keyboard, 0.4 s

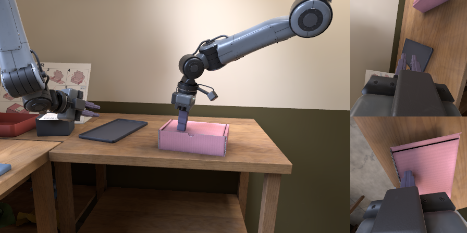R 28 249 877, -11 99 10, 25 -7 96, 0. L -270 203 884, 51 36 78, -4 92 -39, 16. Base. Camera 1130, 1 24 97, 100 -2 0

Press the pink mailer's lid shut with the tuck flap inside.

L> a61 f9 s7 k1 q15 j4
